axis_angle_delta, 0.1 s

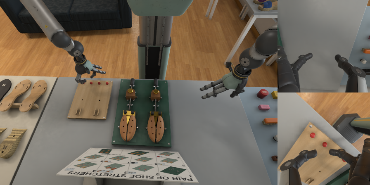R 227 -389 40, 0 0 -100, -71 71 0, 28, tips 0 -26 129, 23 102 129, 0 21 131, -23 98 133. L 374 324 137, 0 0 -100, -2 100 0, 62, tips 0 41 145, 23 -102 129, 0 -39 146, -23 -102 129. Base. Camera 814 -42 775, -57 -5 -82, -5 100 -2

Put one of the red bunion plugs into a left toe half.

right position: 0.0 0.0 -0.7; rotation: 0.39 -0.42 0.82 0.2; gripper: 2.9; thumb: 0.0 0.2 0.0; index: 0.0 0.1 0.0; middle: 0.0 0.1 0.0; ring: 0.0 0.4 -0.4
left position: 0.0 0.0 0.0; rotation: 0.05 -0.96 0.27 0.1; gripper: 6.3; thumb: 0.0 0.0 0.0; index: 0.0 0.0 0.0; middle: 0.0 0.0 0.0; ring: 0.0 0.0 0.0
base: 0.0 0.0 0.0
